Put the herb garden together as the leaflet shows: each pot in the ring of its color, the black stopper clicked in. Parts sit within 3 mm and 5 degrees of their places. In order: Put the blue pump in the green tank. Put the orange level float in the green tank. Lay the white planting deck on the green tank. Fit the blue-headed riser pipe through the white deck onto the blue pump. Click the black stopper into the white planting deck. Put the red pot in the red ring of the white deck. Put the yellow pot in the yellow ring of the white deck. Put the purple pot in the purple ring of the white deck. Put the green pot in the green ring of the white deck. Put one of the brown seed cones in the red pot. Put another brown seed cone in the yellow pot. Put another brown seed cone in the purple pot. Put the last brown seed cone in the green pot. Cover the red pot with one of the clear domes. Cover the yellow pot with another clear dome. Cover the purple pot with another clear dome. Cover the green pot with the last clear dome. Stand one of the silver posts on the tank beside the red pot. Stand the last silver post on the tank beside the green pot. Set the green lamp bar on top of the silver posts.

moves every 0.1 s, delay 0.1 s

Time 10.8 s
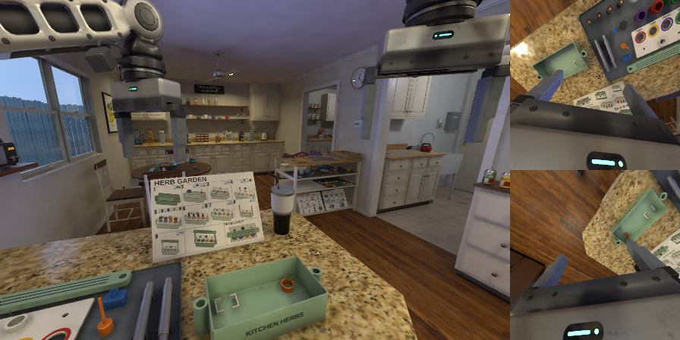C513 R556505318500600500406500535110e566485256 L454516341500600500406500535110e415488287 E520513

E546548
E574577
E589592
E582584
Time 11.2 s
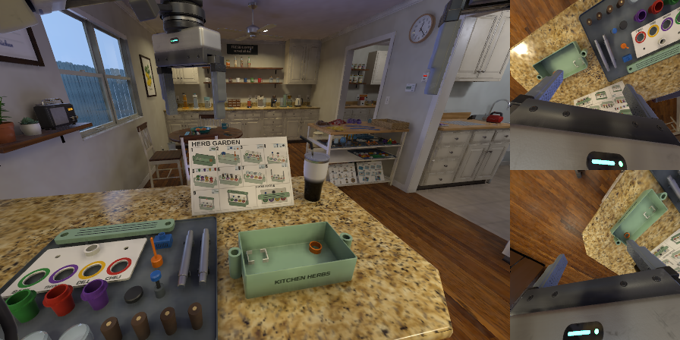C526 R573500306500600500415500553110e570480242 L479511348500600500415500553110e429483303 E532526

E556557
hold
hold
hold
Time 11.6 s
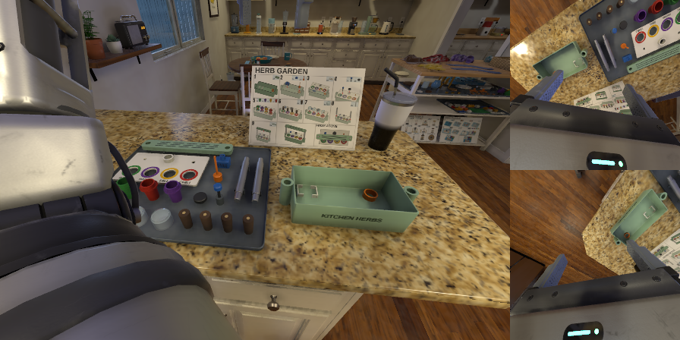C540 R590495288500600500431500572110e572475227 L508506352500600500430500572110e450478320 E546540

hold
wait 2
R505506490 L491507503500499500500
R511512478 L481515507500497500495
R516517467 L473524511500495500500
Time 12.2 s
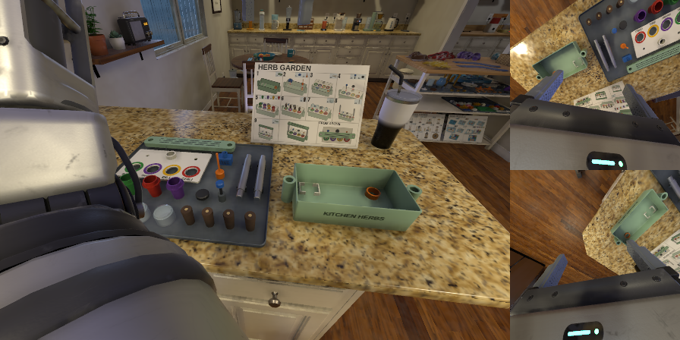C540 R591496286500600500431500572110e573474224 L507507352500600500430500572110e449478320 E546540

R518521460e528498449 L469531514500494500500
R520524457 L470537517500494500500
R521525457e528512451 L473539518500494500492
R521524457e525515454 L476540519500492500500
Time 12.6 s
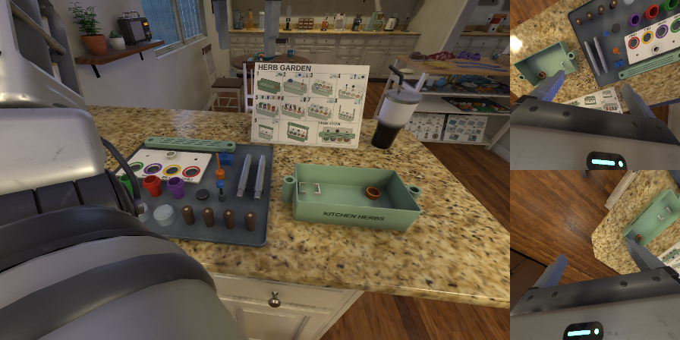C540 R598505269500600501431500572110e584472202 L495520359500600500425500566105e436487323 E546540

R521524457e521517456 L478542519500490501494
R521524457e521523458 L481543519500488501500
R521524457 L483544520500487500494
R521524457 L486544520500487500500
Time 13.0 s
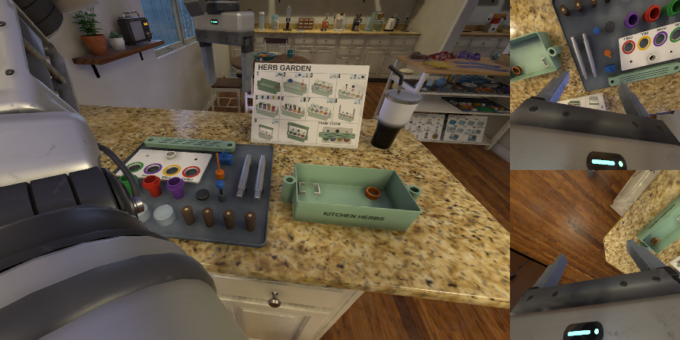C540 R608516251500600501431500572110e594481182 L485538367500600500416500554091e428498327 E546540

R519523459 L488545521501488500494
R516519466 L489545521501488500500
R512514476 L490546521500488500495
R506507488 L492546521500489500500
